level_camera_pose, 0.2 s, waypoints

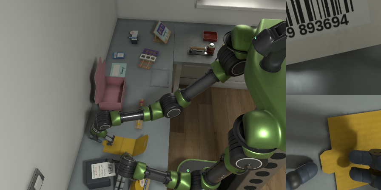R -219 1294 717, 20 98 -5, 95 -21 -21, 36, tips 0 -27 129, 12 26 131, -12 26 130. L -117 1301 548, -23 97 0, 15 4 99, 126, tips 0 104 126, 12 -102 129, -12 -102 129. Base. Camera 1300, 0 77 64, 100 1 0
R445823429520598495595479479036t500500500i500500500m500500500 L471825387477597500515504599126t500500500i500500500m500500500 B500500500

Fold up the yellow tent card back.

R447824429520598495595479479036i500500499 L471826387477597496514507599126t500492506
